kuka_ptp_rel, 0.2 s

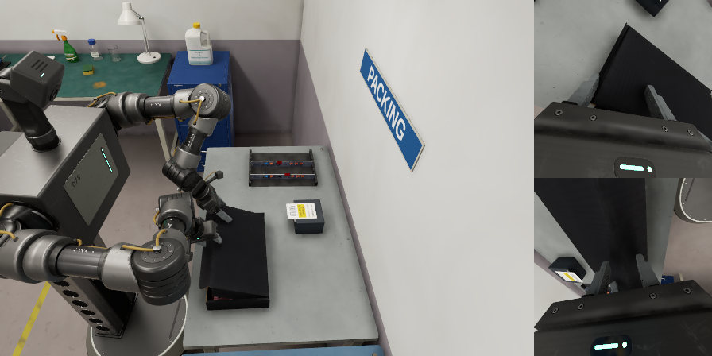R joints 99 11 -108 122 -59 -21 97, 444 -11 156, 25 30 -92, -95 -13 -30, 45. L joints 108 -2 -134 131 -69 -37 69, 465 141 130, 54 7 -84, 40 -90 18, 80. Torso joints 815. Base. Camera 664 -607 1086, -4 70 -71, 100 8 2

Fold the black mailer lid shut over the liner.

R: PTP_REL {A1 -0.04, A2 0.04, A3 -0.01, A4 -0.14, A5 0.06, A6 0.07, A7 -0.16}
L: PTP_REL {A1 -0.04, A2 0.12, A3 0.02, A4 -0.13, A5 0.09, A6 0.04, A7 -0.27}
L: GRIP(80.3)
